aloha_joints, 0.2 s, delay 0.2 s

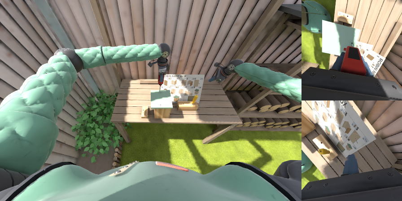R joints 59 71 -71 97 83 -55 -41, 803 -517 1064, 36 24 -90, 86 -45 23, 0. L joints 82 21 -90 97 83 -86 -13, 747 -84 1135, 0 -2 -100, 100 1 0, 42. Torso joints 891. Base. Head 0 52. Camera 137 -6 1643, 61 0 -79, 0 -100 0
[1.439, 0.365, -1.578, 1.694, 1.441, -1.507, -0.231, 0.38, 1.034, 1.234, -1.239, 1.691, 1.451, -0.963, -0.720, 0.00, 0.891, 0.000, 0.000, 0.000, 0.000, 0.906]

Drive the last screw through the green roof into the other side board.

[1.426, 0.364, -1.585, 1.689, 1.433, -1.495, -0.245, 0.30, 1.035, 1.234, -1.239, 1.691, 1.452, -0.965, -0.721, 0.00, 0.890, 0.000, 0.000, 0.000, 0.000, 0.905]
